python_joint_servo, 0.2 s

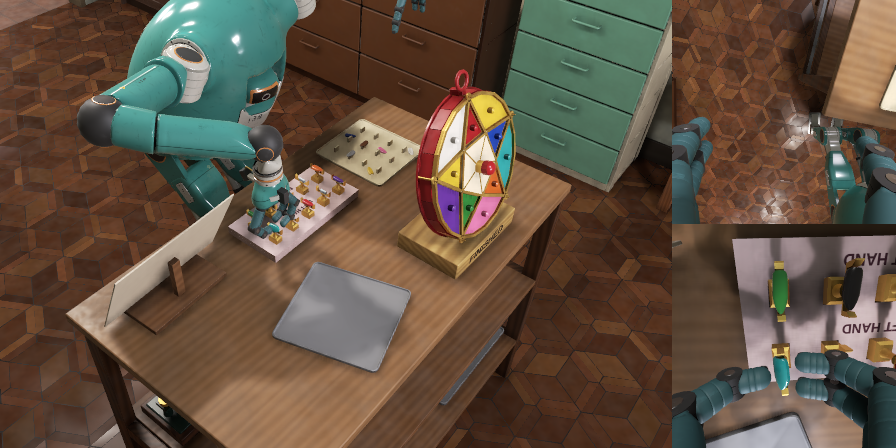R joints 101 107 -76 120 -77 76 135, 421 -372 56, 1 6 -100, 15 99 6, 19, tips 0 -19 129, 12 17 130, -12 17 130. L joints 114 115 -60 122 -62 103 -51, 362 379 211, 1 0 -100, 0 -100 0, 126, tips 0 75 145, 12 -74 147, -12 -74 147. Torso joints 364. Base. Camera 1063 -1255 1090, -35 64 -68, 87 50 2
right.servo_j([1.767, 1.866, -1.326, 2.098, -1.336, 1.334, 2.362])
right.gripper.move(0.019)
right.move_thumb(0.000, -0.019, 0.129)
right.move_index(0.012, 0.017, 0.130)
right.move_middle(-0.012, 0.017, 0.130)
left.servo_j([1.992, 2.001, -1.046, 2.124, -1.085, 1.793, -0.884])
left.gripper.move(0.126)
left.move_thumb(0.000, 0.075, 0.145)
left.move_index(0.012, -0.074, 0.147)
left.move_middle(-0.012, -0.074, 0.147)
torso.move(0.364)
base.move(0.000, 0.000, 0.000)

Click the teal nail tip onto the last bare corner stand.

right.servo_j([1.739, 1.913, -1.339, 2.066, -1.238, 1.246, 2.249])
right.gripper.move(0.021)
right.move_thumb(0.000, -0.020, 0.129)
right.move_index(0.012, 0.019, 0.131)
right.move_middle(-0.012, 0.018, 0.130)
